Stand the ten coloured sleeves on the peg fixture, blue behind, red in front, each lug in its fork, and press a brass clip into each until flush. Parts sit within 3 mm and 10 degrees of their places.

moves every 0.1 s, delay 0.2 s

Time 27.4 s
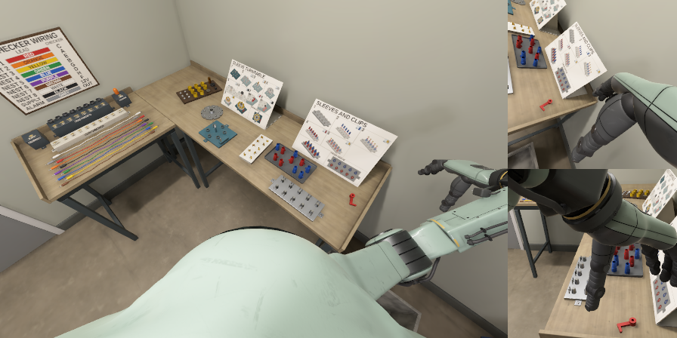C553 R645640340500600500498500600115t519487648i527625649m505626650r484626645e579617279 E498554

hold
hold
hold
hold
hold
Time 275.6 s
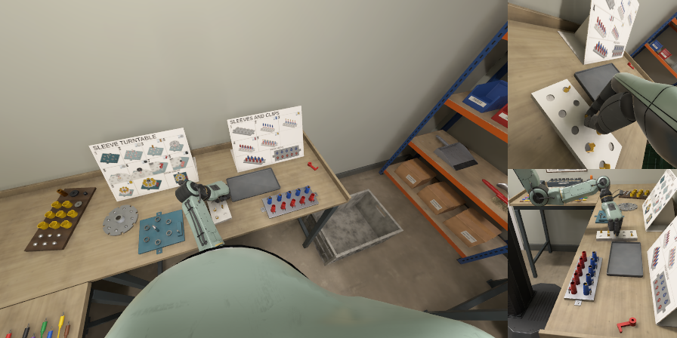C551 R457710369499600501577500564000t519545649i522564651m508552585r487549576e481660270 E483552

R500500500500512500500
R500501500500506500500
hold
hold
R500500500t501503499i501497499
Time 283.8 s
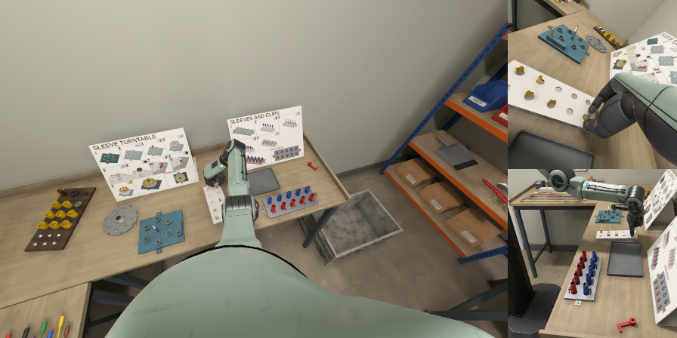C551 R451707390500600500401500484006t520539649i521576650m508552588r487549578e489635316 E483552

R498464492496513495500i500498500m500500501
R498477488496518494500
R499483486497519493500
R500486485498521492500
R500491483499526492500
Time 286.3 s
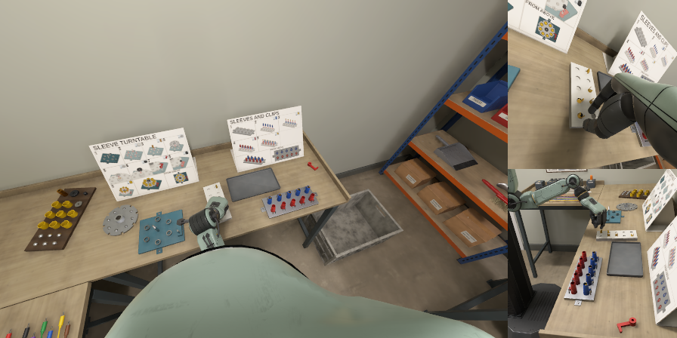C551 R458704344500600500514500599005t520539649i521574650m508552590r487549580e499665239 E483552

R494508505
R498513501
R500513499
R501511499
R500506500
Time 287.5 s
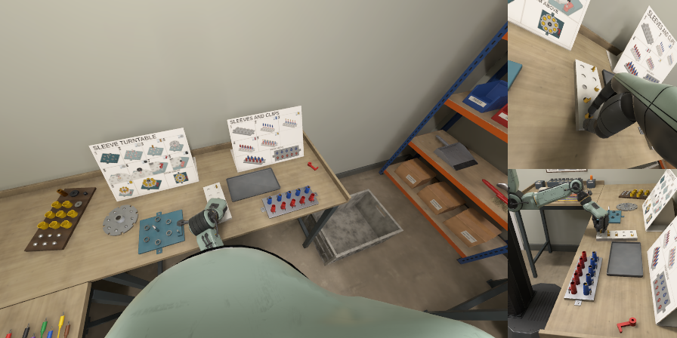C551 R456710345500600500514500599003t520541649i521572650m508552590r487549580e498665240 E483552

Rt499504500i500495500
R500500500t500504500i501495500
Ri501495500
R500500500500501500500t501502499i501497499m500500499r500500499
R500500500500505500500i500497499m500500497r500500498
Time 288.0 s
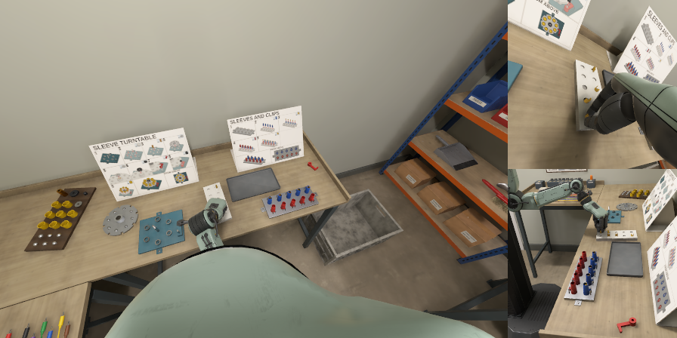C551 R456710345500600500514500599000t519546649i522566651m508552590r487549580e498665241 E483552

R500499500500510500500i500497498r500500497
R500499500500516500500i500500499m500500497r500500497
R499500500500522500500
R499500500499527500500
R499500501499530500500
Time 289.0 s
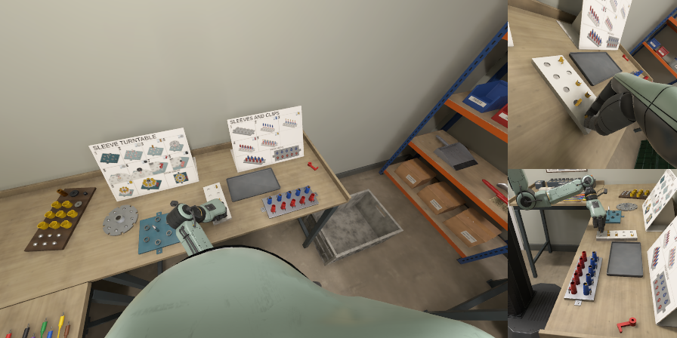C551 R456710346499600501575500567000t519543649i523562650m508552586r487549576e489664253 E483552

hold
hold
R500500500500500500500t501504499m500500499
Rt500501500m500500499
R499500500t500499500m500500501
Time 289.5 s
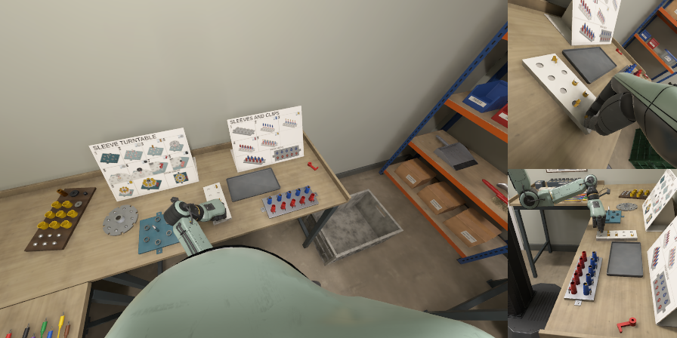C551 R456710346500600500580500561000t519543649i523562650m508552586r487549576e486664257 E483552

Rm500500501
hold
Rt500500499i499504501
Rt500498500i499506502
R500499500t501494499i499513501m500500501r500500501
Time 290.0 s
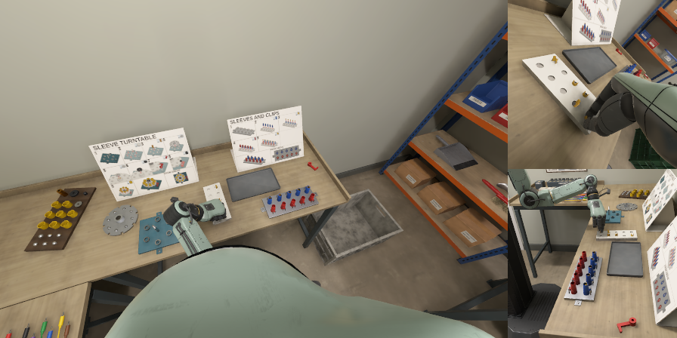C551 R455710346500600500580500560000t519541649i523561650m508552586r487549576e486663257 E483552

R500491500t501493499i498518499m500500502r500500502
R500480501500499500500t501496500i499510499m500500503r500500503
R500466504500495501500t500500501i499503499
R500457508498490502500t500503500i500497500r500500502
R499461511496480502500m500500501
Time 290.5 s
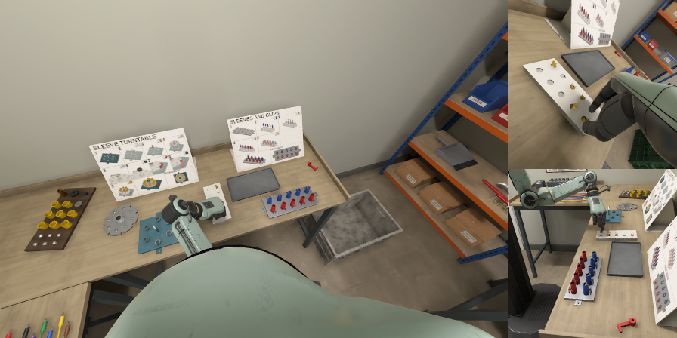C551 R455704346500600500579500562011t520534649i521577650m508552588r487548578e486663257 E483552

R499470513494471503500t500503499
R500480512493466502500t500502500
R500489510495464502500
R499496508497463502500
R500501507500463502500
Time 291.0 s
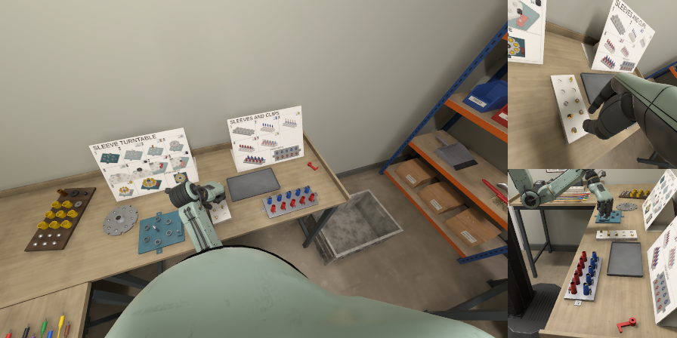C551 R455687352498599490540510591006t520538649i521574650m508552589r487548580e486663260 E483552

R500504506501464502500
R500509504503466502500
R501512504505467503500
R502519502506468503500
R502528501507470504500
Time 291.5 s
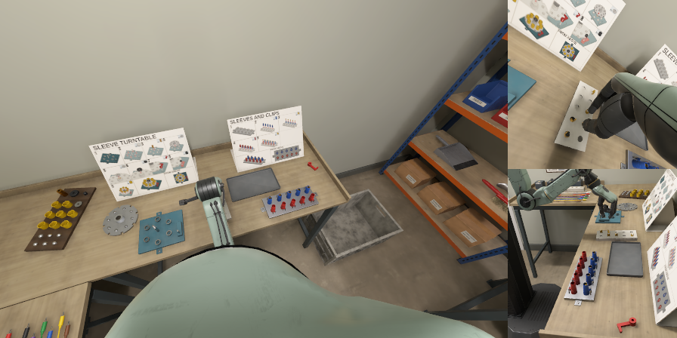C551 R455689355503600491473510596005t520539649i521574650m508552589r487548580e491664259 E483552

R502532499505478503500
R502529499503489502500
R501520499
R500510499
R500502499500500500500
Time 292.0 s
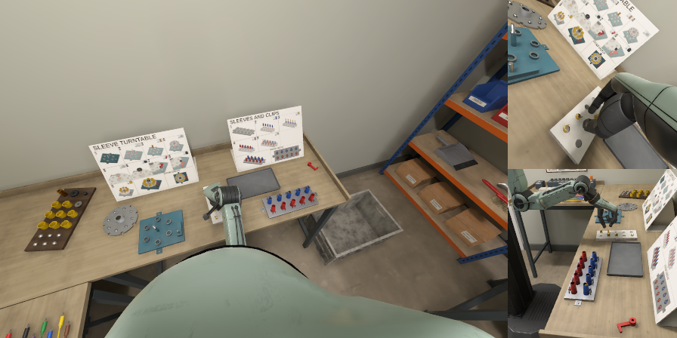C551 R456703356500600500438500578005t520539649i521574650m508552589r487548580e494664254 E483552

hold
R500500500
R497501500
R491502499
R490506498
R495511499
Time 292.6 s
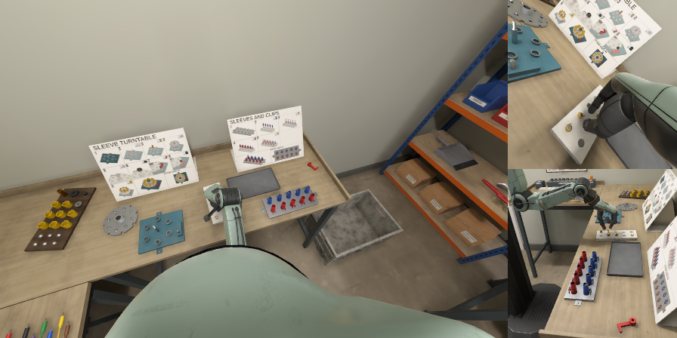C551 R455704356500600500438500578005t520539649i521574650m508552589r487548580e494664253 E483552

R499513500
R500512500
R500509500
hold
hold
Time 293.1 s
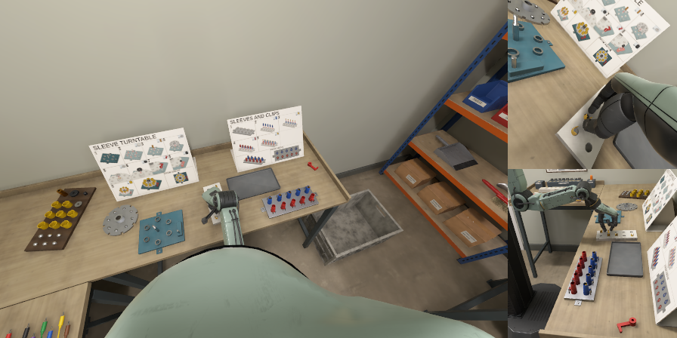C551 R453709355500600500438500578005t520539649i521574650m508552589r487548580e494664252 E483552

hold
Rt500501500i500499500
Rt499505500i500496500
hold
Rt500505500i501496500
Rt500505500i500495500
Rt500504500i500496500
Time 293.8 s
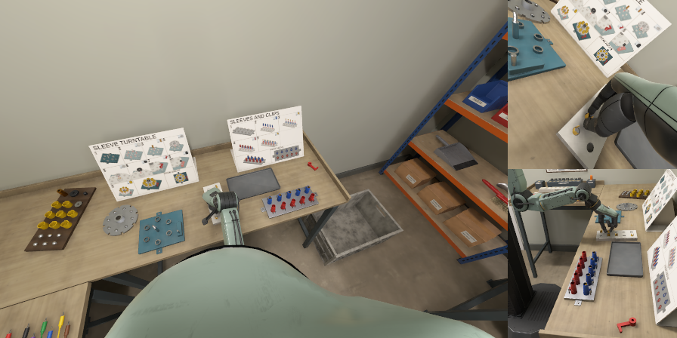C551 R453710355500600500438500578000t519542649i521571650m508552589r487548580e494664252 E483552

Rt500505500i500495500
Rt500501499i500498499
R500500500500496500500t500502499i500497499m500500498r500500498
R500500500500491500500m500500497r500500497
R501499501500485500500m500500497
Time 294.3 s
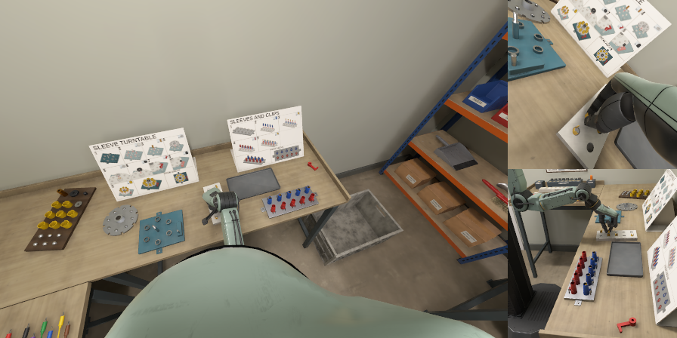C551 R453710355500600500438500578000t519547649i522567651m508552589r487548580e494664252 E483552

R501499501500479500500t501503499m500500497r500500498
R500500501499474500500
R500500501499471500500
R501500501500470500500
R501500502500470500500
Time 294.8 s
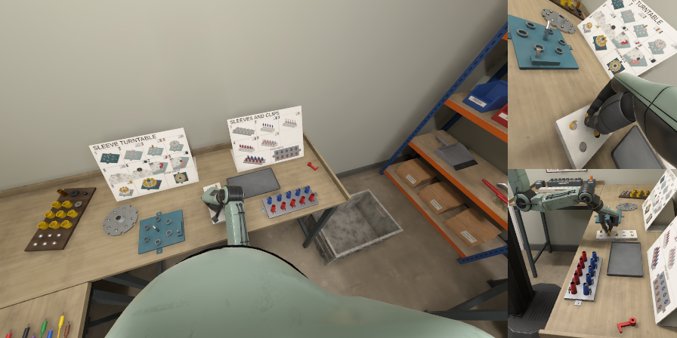C551 R453710356500600500416500554000t519547648i522567650m508552585r487549576e494664259 E483552

R500500502499469500500
R500500501499469500500
R500500501499470500500
R500500501499470500500
R499500501499473500500
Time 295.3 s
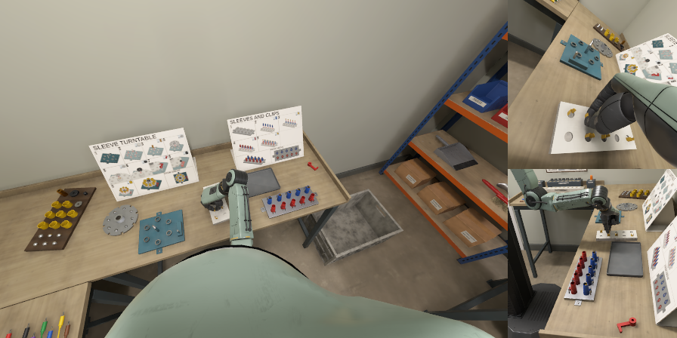C551 R453710356500600501400500498000t519547648i522567650m508552585r487549576e493659276 E483552

R499500501499477500500
R500500500500483499500
R500501500500488499500
hold
hold
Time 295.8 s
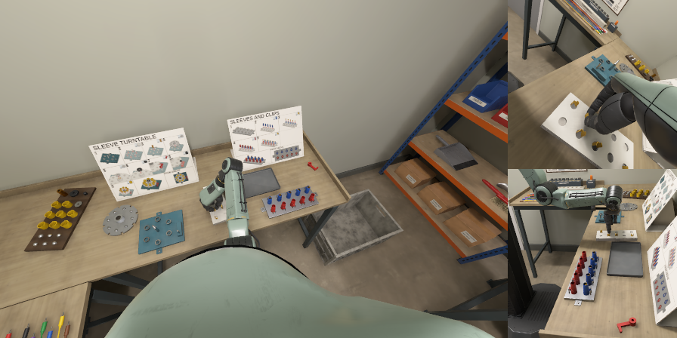C551 R453710356500600500412500453000t519547648i522567650m508552585r487549576e490653290 E483552

R500500500500500500500
hold
Rt500502500
Rt500501500i500499500
R500501499t500499500i500501500
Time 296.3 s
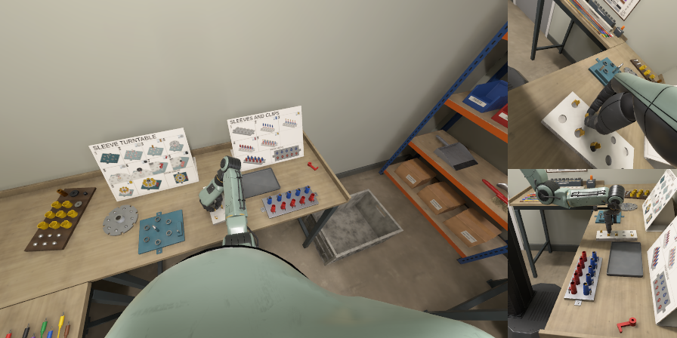C551 R453710357500600500415500448000t519547648i522567650m508552585r487549576e489653292 E483552

hold
Rt500499500i500502500
Rt500499500
Rt500496500i499505500
Rt501493500i499508500m500500501r500500501
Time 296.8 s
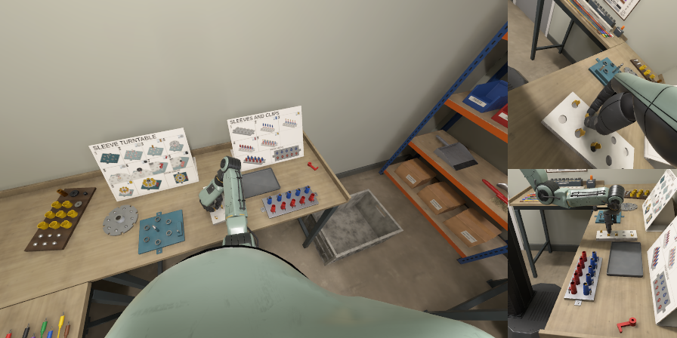C551 R453710356500600500414500448000t519545649i522567650m508552585r487549576e489653292 E483552

R499499500t501492500i499509500m500500503r500500502
R499491501t501492500i499509500r500500503
R500481503500501501500t500498500i500503500m500500503
R499470511501505504500t500501500i500499500
R499465521503508507500r500500501
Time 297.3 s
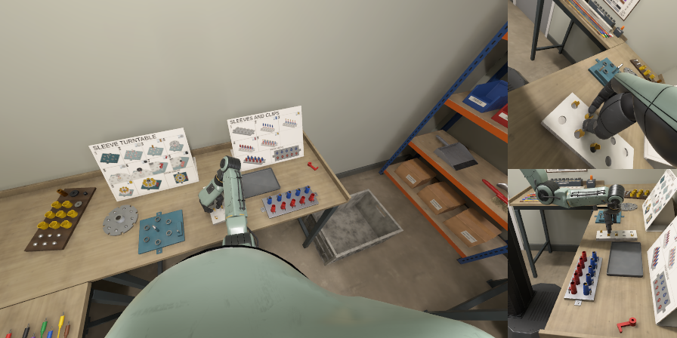C551 R452709356500600500414500448007t520538648i521576650m508552587r487548578e489653292 E483552

R505475530502506504500i500497500m500500501
R511492534499502500500
R511504525498498496500
R509509512498495494500
R505507503499496496500
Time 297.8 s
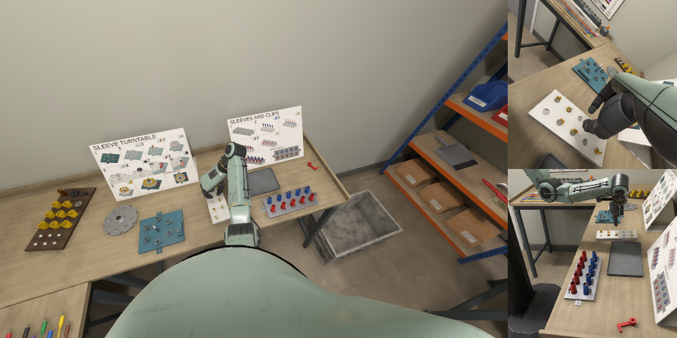C551 R454696369494600502410496456006t520538648i521574650m508552589r487548580e491647301 E483552

hold
hold
hold
hold
hold
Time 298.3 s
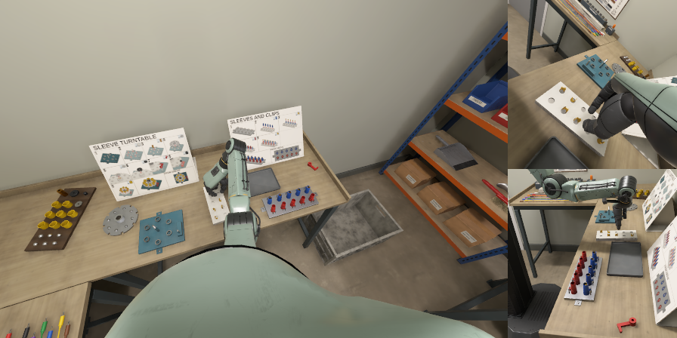C551 R457699372500600500413500451005t520538648i521573650m508552590r487548580e490644306 E483552

Rt499499501i500503501m500500501
Rt499488503i500514503m499501510
Rt499470503i500530503m498517540
Rt500461500i504535501m497543555
Rt501461496i508534497m500566545
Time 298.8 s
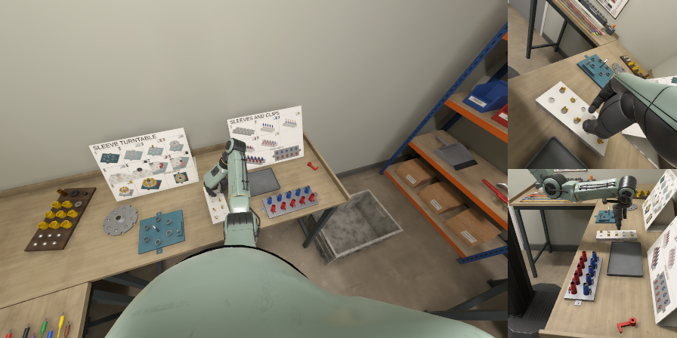C551 R457699372500600500413500452011t519535650i521578651m508552592r487548580e490644306 E483552

Ri507523496m502550520
Ri506513497m503529502
Rm502514500
hold
hold
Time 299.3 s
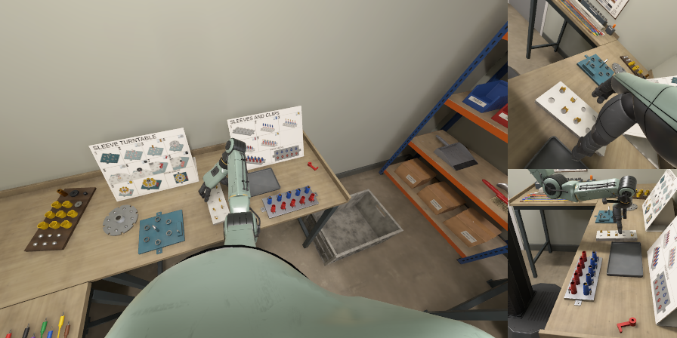C551 R457699372500600500413500452113t520488648i529624650m508617650r487548580e490644306 E483552

hold
R500498500500501500500t500508501i500497500m500497499
R500495501500502501500t500511501i500493500m500493499
R501494501501503502500t500513501i500491501m500490500
R501495500501503502500t499511500i500491500m500489500
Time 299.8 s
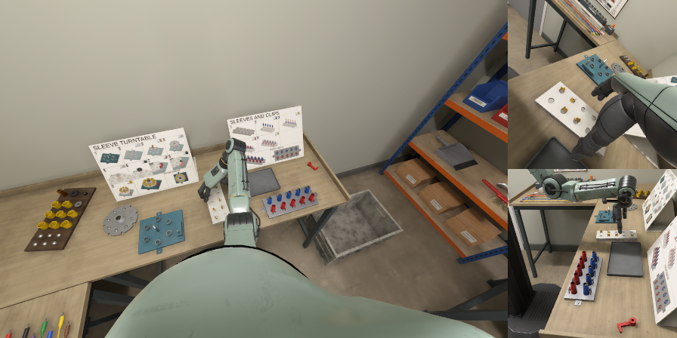C551 R457698372499600500412499452112t520492648i531622650m508624650r487548580e490644306 E483552

R502496497500504501500t499511500i500490500m500489500
R503496495500505501500t500511500i500489500m500489500
R504497493501506502500t500511500i500490500m500489500
R505498492501506502500t500511500i500489500m500489500
R505501491500504501500t500510500i500489500m500489500
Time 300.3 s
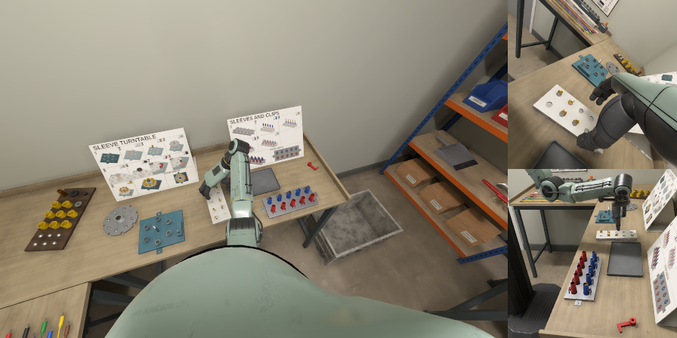C551 R458696371496600501409497459077t519510649i531606650m508607650r487548580e492646302 E483552

R504504491499502499500t500509500i500489500m500489500
R504507490t500508500i500489500m500489500
R504509490499499498500t500508500i500489500m500489500
R504511491498499497500t500509500i500489500m500490500
R503509492499499497500t500510500i500489500m500489500
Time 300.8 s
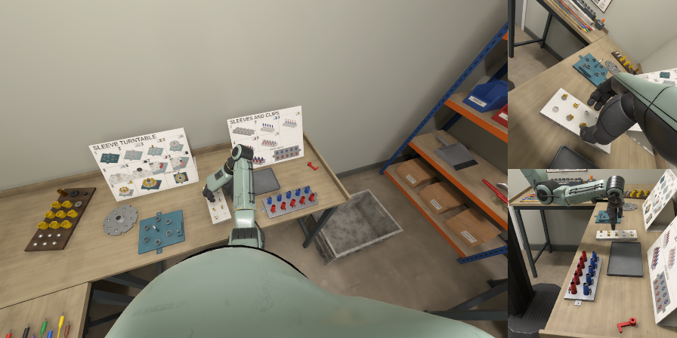C551 R461698365497600501407498464043t519525649i531587650m508587650r487548580e494651295 E483552

R502508495499499498500t500510500m500490500
R501507498t500504500i500495500m500495500
R500507500t500504500i500496500m500496500
R500507499t500502499r500500499
Rr500500498
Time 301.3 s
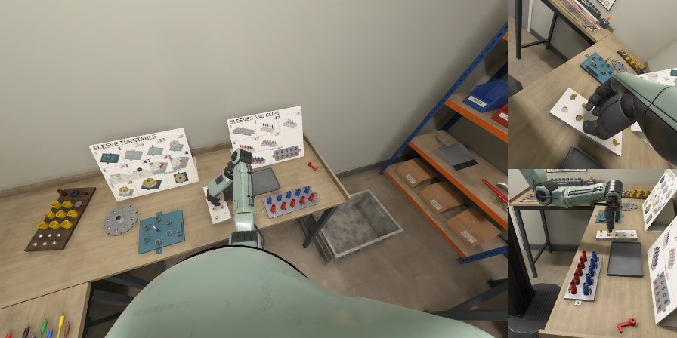C551 R462702363500600500407500463020t519536649i531576650m508575650r487548580e493652294 E483552

Rt500501500r500500501
Rr500500501
hold
R500501500
R499506495
R498512491
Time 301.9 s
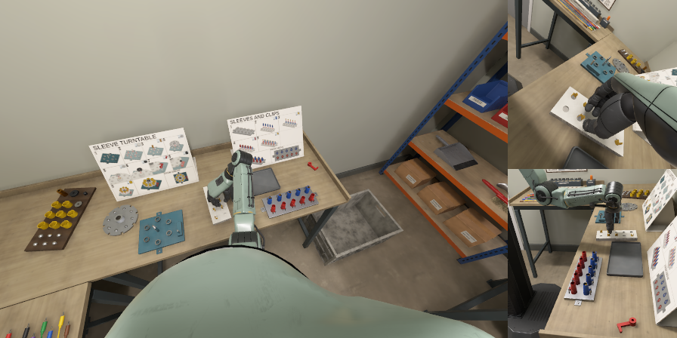C551 R462704362500600500407500463016t520538649i531573650m508573650r487548580e493652293 E483552

R499515493
R499514498
R500509500
hold
hold
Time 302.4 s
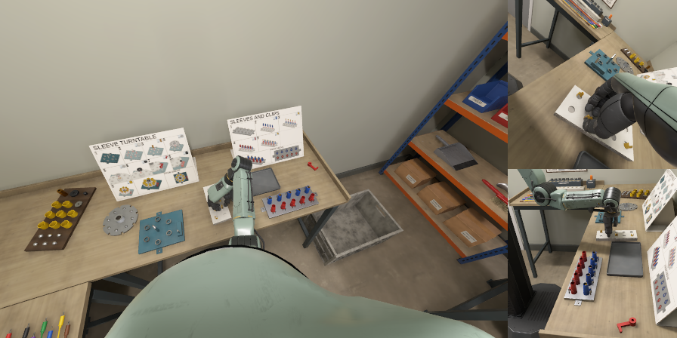C551 R461710360500600499407500463016t520538649i531573650m508573650r487548580e493653291 E483552

hold
Rt500504500i500496500m500496500
Rt500505500i500495500m500495500
Rt500505500i500494500m500495500
Rt500505500i500494500m500495500
Rt500505500i500494500m500495500
Rt500505500i500494500m500494500
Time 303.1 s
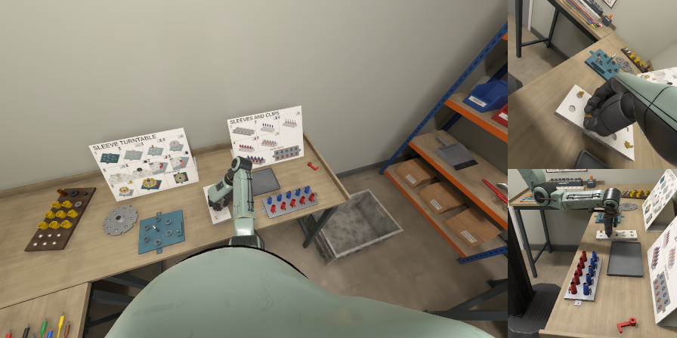C551 R461710360500600500407500463006t520543649i531568650m508568650r487548580e493653291 E483552

Rt500505500
Rt500504499i499498499m500499499r500500499
Rt500504498r500500497
Rr500500496
R500499500
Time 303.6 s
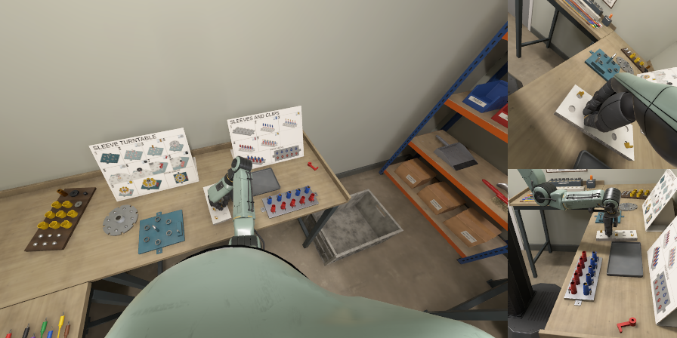C551 R461710360500600500407500463000t520547650i531563651m509564651r487549580e493653291 E483552

R500490500t500502499r500501497
R501480501500501500500
R508469505501507502500
R518461510503515504500
R534462511504524503500
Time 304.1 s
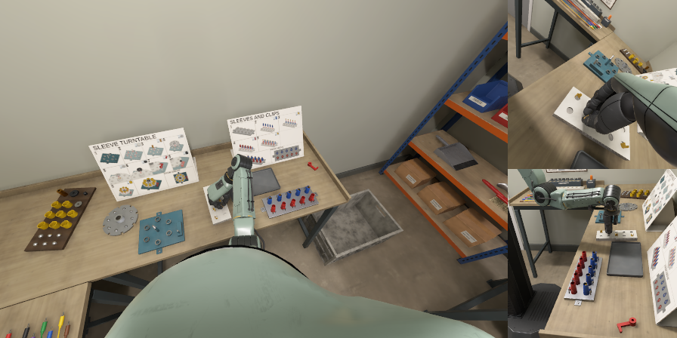C551 R461706360500600500407500464000t519547648i530564650m509564650r487549574e493653291 E483552

R549469510503532500500
R559479507503536498500
R563489505503537497500
R564497502503537497500
R565502501503537496500
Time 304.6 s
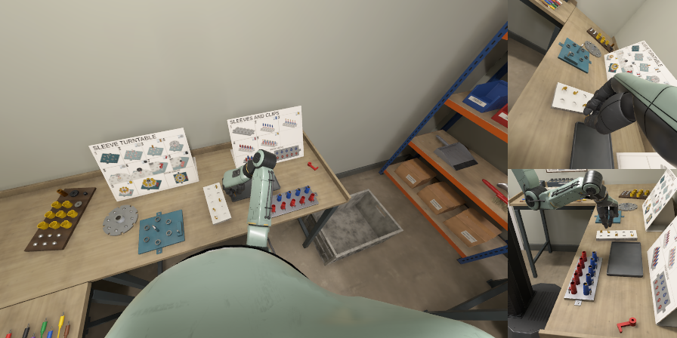C551 R482688365500600507401499511000t519547648i530564650m509564650r487550574e502657282 E483552

R565504499505536495500
R565506497507535494500
R564507495508533492500
R562508494509531491500
R556510494509526491500
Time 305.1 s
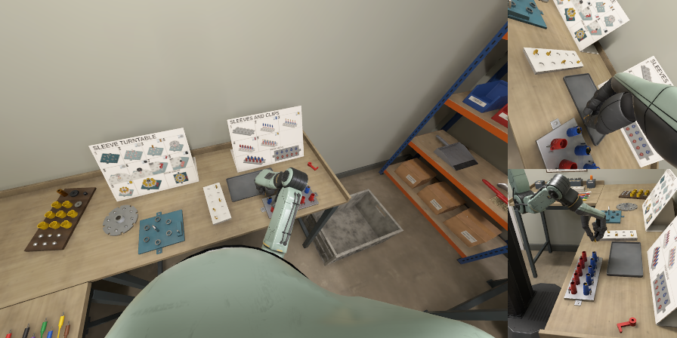C551 R518689366512599511430500572000t519547648i530564650m509564650r487550574e505662267 E483552

R547513494508521490500
R531515496506513492500
R514515498503506495500
R505510499
R501504500
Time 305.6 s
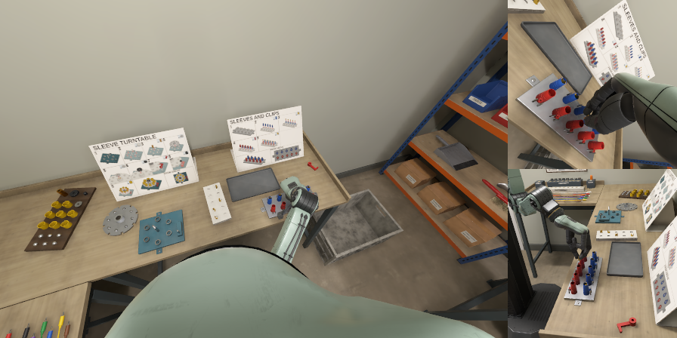C551 R545694363531594516466495594000t519547648i530564650m509564650r487550574e502664255 E483552

hold
hold
R500502500502502500500
R500504500502504500500t501502499r500500499
R500505500501503500500
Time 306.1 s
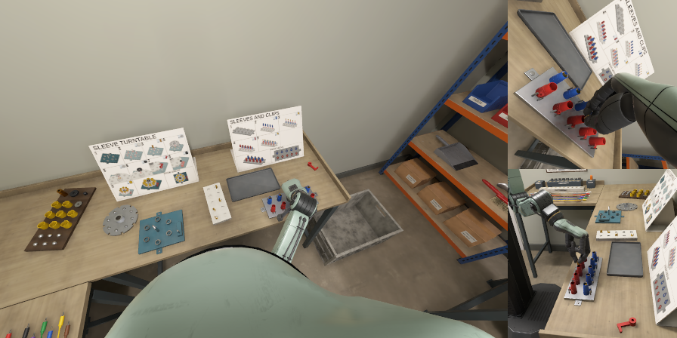C551 R547697363533593516469495595000t519547648i530564650m509564650r487550574e501664253 E483552

R499504500
R498502500t501502500i500499499r500500501
R497501500500500501500
R500500501498500507500
R504499502496500514500
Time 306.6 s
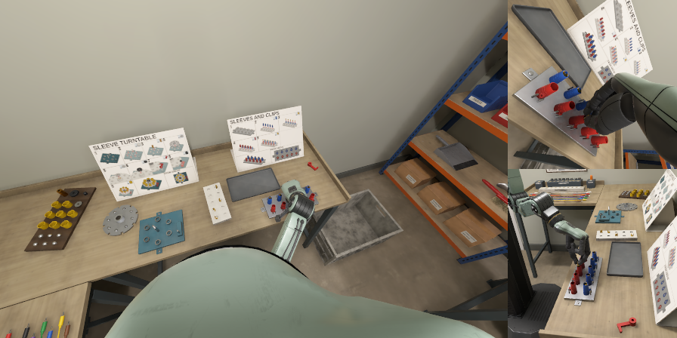C551 R547699363534593516472493596000t520547648i530563650m508564650r487550573e500664252 E483552

R507499503495500517500
R507500503494500517500t500501500
R506500502495500514500
R505501501497500510500
R503501500498500507500
